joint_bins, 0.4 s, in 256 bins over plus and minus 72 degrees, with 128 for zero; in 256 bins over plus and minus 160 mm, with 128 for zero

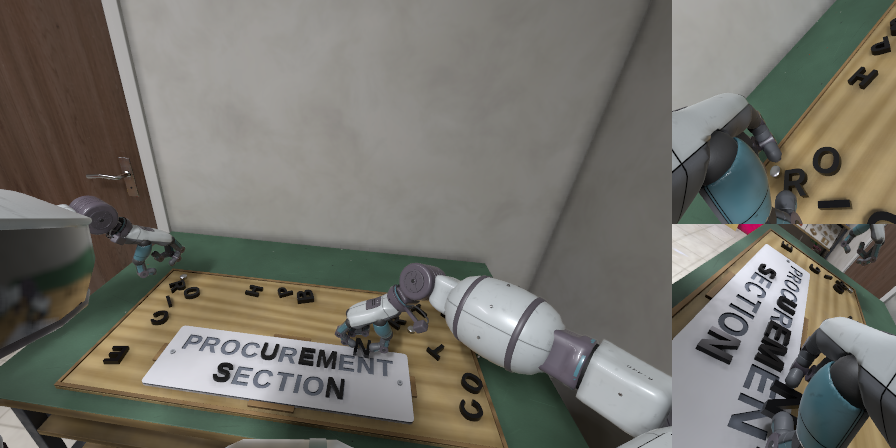R joints 85 75 -74 112 107 -56 -49, 579 -311 53, 1 0 -100, 24 97 0, 19, tips 24 31 134, 25 84 136, 9 56 79. L joints 102 57 -85 93 84 -52 2, 802 286 116, 0 0 -100, -83 56 0, 23, tips 24 -28 134, 25 -88 135, 9 -54 93. Torso joints 498. Base. Camera 28 -204 689, 89 -4 -46, -2 -100 5

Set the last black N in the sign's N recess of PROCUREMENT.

124 130 128 129 130 128 118 9 128 128 128 128 128 128 128 128 128 128 128 128 128 128 128 128 49 128 128 128 128 128 128 128 128 128 128 128 128 128
